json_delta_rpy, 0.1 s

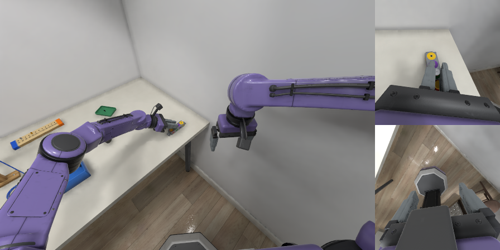R 392 -162 1037, 0 0 -100, 0 -100 0, 94. L 685 24 828, 30 -78 -55, -93 -36 0, 15. Base. Camera 129 -6 1443, 66 -5 -75, -8 -100 0

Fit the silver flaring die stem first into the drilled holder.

{"left": {"position": {"x": -0.5, "y": 0.0, "z": -1.9}, "grip": 0.00}}
